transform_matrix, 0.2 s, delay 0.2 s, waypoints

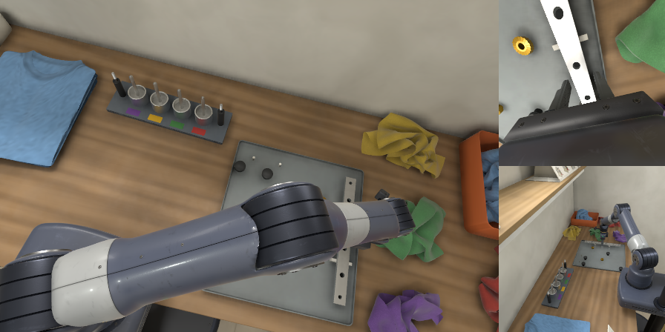R 362 -522 32, 0 1 -100, 7 -100 -1, 46. Base. Camera 140 -228 812, 39 1 -92, 28 -95 11
matrix: 0.998 0.068 0.005 0.362 0.068 -0.998 0.006 -0.522 0.005 -0.005 -1.000 0.032; gripper: 0.046
base: 0.000 0.000 0.000

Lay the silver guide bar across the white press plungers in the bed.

matrix: 0.997 0.077 0.007 0.361 0.077 -0.997 0.009 -0.521 0.008 -0.008 -1.000 0.029
base: 0.000 0.000 0.001
